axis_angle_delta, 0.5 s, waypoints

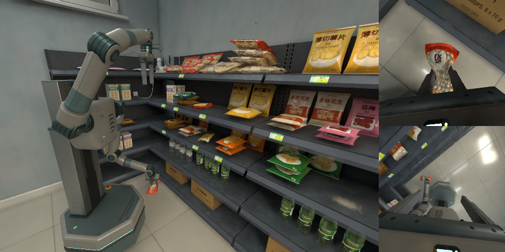R 396 58 1200, 0 0 -100, 0 -100 0, 128. L 300 358 188, 3 35 -94, 100 1 3, 41. Camera 728 -966 1249, -7 95 -30, 100 7 1

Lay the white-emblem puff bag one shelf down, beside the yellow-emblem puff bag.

right position: 0.0 0.0 0.0; rotation: 0.62 -0.78 -0.11 0.1
left position: 8.5 -3.0 11.5; rotation: 0.09 -0.23 -0.97 22.7; gripper: 3.9
